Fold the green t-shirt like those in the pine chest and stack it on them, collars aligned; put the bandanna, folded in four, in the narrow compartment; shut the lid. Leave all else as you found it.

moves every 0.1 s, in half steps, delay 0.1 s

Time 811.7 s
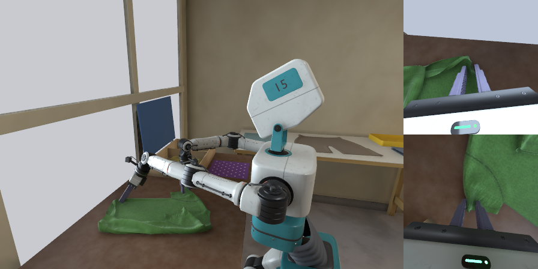C516 R476658521499600499414499449026e543595556 L397657497444583499499500600023e490598447

R500502500502500498492 L500504502500500500494
hold
hold
hold
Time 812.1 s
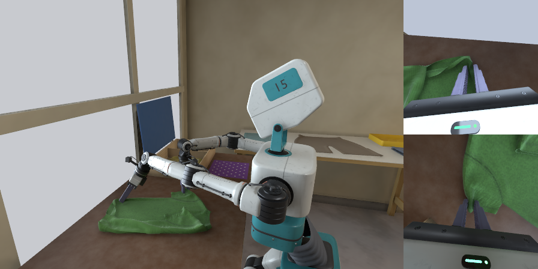C516 R476658521500600500414500449018e543595555 L397657497444583499499500600017e490598447

R500504502500500500493 L500504502500500500495
hold
hold
hold
R500502502500500500494 L500504500502500498494
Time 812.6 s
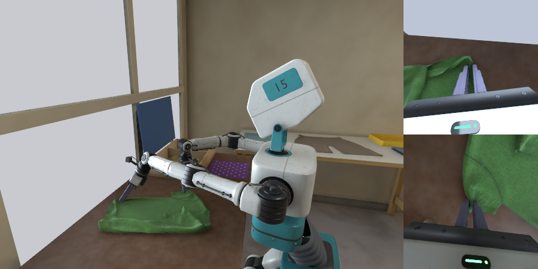C516 R476658521500600500414500449012e543595555 L397657497444583499498500600012e490598447

R500502502500500500494 L500504502502500498494
R500504500 L500504500500500500495
hold
hold
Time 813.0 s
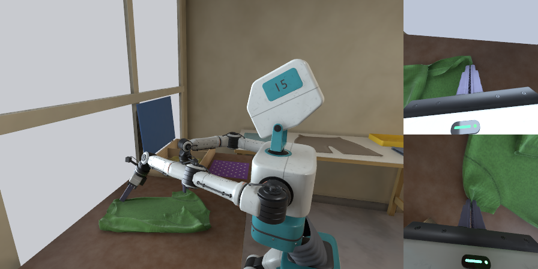C516 R476658521499600500414499449004e543595556 L397657497444583499498500600002e491598448

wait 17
L500504500
hold
hold
hold
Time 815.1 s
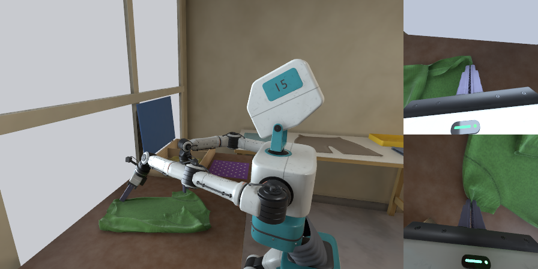C516 R476658521499600500414499449004e543595555 L397657497444583499498500600002e490598447

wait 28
R501480494498506498500 L500492498
R501456487493512497500 L499480494500502500500
R500448482492512500500 L498474490500502502500
R501454475494514499500 L500478490500500502500
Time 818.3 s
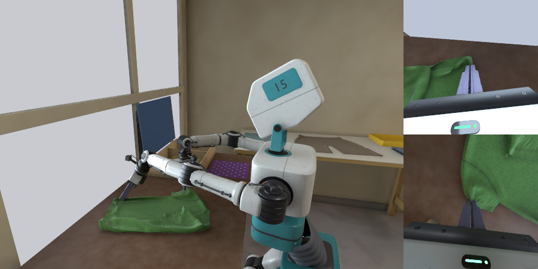C516 R476652520500600497411499454004e543593555 L397654497443582499499500600002e488595444

R499458469496516499500 L502484489
R499460461496520499500 L502488489
R500462453495522497500 L499490488
R500466445495520497500 L499490486500500498500
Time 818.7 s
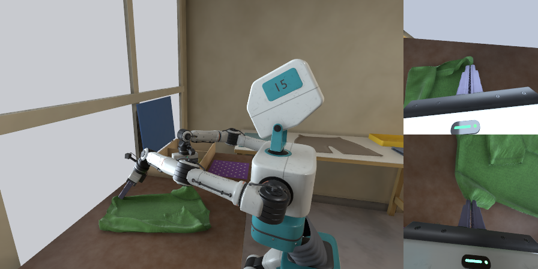C516 R476642510501600492405498469004e541588551 L397650494443582499499500600002e484589437

R501474440496520499500 L498492484
R500482436494522499500 L501494485502500498500
R500490434493524497500 L500494484
R499494433491526496500 L500496482500500498500
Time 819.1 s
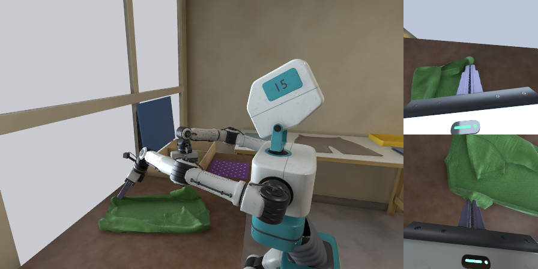C516 R476638498500599489401498483004e538586547 L397649491444583500499500600002e482587433

R500496428491526496500 L499498480
R500498426491526496500 L499498480500500498500
R500500426491526496500 L499498480
R501500430489526496500 L501498479500500498500
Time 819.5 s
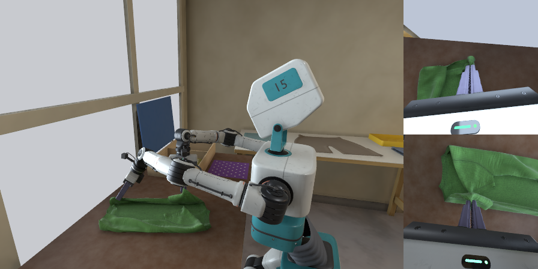C516 R477637482501598483400501503004e534586540 L397648486445583499499500600002e480585428

R500504434489524496500 L501500479500500498500
R500510436491522496500 L499504480500500498500
R500518438490520494500 L500506482
R499524443490520494500 L500506482502500498500
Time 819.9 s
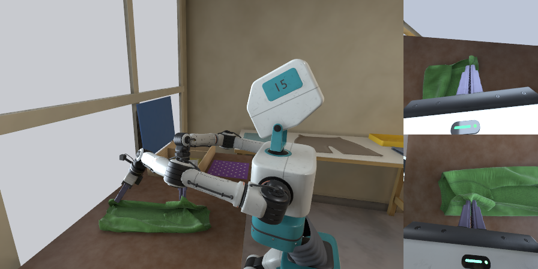C516 R477638468501597475402506521004e532588534 L397648482446584499499500600002e478583423

R500526447490520494500 L500506482
R499526451491520496500 L500508482500500498500
R499524459493516495500 L500508484
R500522463493512495500 L498508484
